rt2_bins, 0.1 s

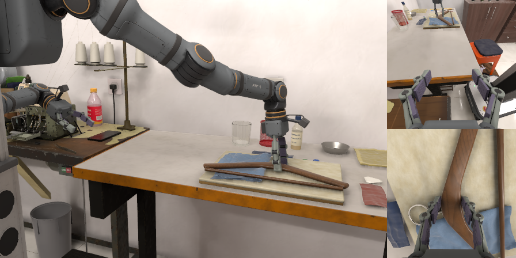R 405 -685 38, -7 -16 -98, -93 36 0, 49. L 451 29 107, -19 -86 -47, -98 21 0, 90. Camera -687 -624 408, 95 20 -24, 21 -98 1

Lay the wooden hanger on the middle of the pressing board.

0 128 129 128 128 128 128 161 128 128 128 128 128 128 38
